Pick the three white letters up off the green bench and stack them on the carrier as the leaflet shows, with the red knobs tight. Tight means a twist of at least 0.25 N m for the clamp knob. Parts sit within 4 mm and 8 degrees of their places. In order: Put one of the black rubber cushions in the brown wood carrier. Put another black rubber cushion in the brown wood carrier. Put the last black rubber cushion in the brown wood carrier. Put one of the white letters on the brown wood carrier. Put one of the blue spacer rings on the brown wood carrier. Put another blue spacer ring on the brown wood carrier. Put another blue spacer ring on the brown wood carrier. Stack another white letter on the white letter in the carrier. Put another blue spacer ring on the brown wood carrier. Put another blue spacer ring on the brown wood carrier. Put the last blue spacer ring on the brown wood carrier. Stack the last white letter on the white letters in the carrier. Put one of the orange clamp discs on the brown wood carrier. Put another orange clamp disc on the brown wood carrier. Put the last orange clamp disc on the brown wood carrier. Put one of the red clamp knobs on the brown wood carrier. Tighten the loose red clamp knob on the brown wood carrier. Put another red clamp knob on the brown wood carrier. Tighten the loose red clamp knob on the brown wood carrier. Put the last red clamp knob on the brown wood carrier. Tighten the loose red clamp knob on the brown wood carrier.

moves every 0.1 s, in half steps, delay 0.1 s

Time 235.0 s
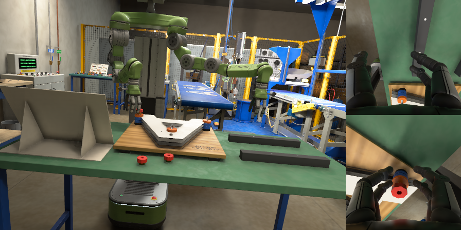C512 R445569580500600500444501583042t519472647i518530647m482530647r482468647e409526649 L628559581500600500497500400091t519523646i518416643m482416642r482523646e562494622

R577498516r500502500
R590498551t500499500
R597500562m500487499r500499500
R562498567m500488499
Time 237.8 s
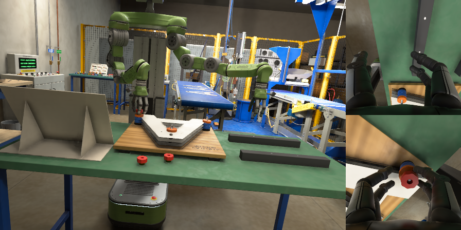C512 R456570583499600499444500583043t519471647i518530647m482535647r482471646e414526644 L628559581500600500497500400091t519523646i518416643m482416642r482523646e562494622

Rm500496500
Rm500499500
Rm500502500
hold
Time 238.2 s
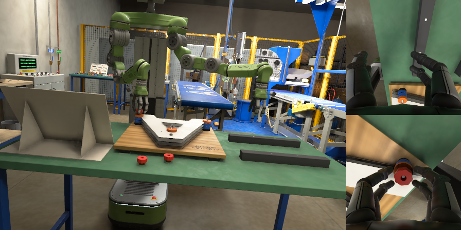C512 R455569585500600499444501583043t519471647i518530647m482528647r482470646e412527647 L628559581500600500497500400091t519523646i518416643m482416642r482523646e562494622

Rm500501500
R501498506
R501498506
hold
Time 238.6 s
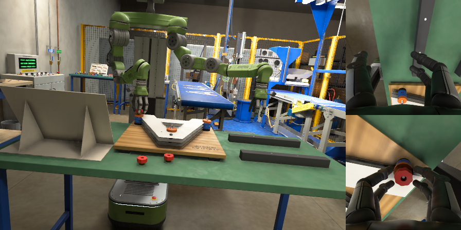C512 R455569585500600499444500583043t519471647i518530647m482530647r482470646e412527648 L629559581500600500497500400091t519523646i518416643m482416642r482523646e562494622

hold
Rt500501500i500499500
Rt500505500i500495500m500495500r500505500
Rt500505500
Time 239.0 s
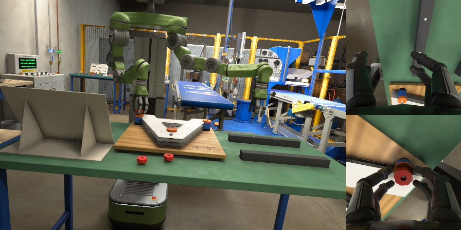C512 R455569585500600499444500583042t519471647i518529647m482530647r482470646e412527647 L628559581500600500497500400091t519523646i518416643m482416642r482523646e562494622

Rt500505500i500495500m500495500
Rt500505500i500495500m500495500r500504500
Rt500505500i500495500m500495500r500504500
Rt500505500i500495500m500495500r500504500
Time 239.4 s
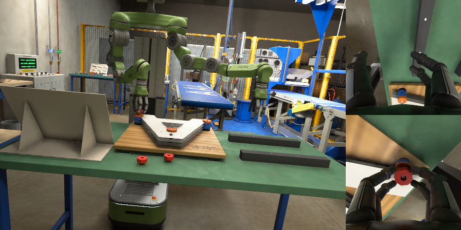C512 R455569586500600499444500583029t519478647i518523647m482523647r482476646e412527648 L628559581500600500497500400091t519523646i518416643m482416642r482523646e562494622

Rt500500499i500495500m500495500r500504500
Ri500499500m500495500r500504500
Rt500499500m500495500r500504501
Rm500499500r500504500
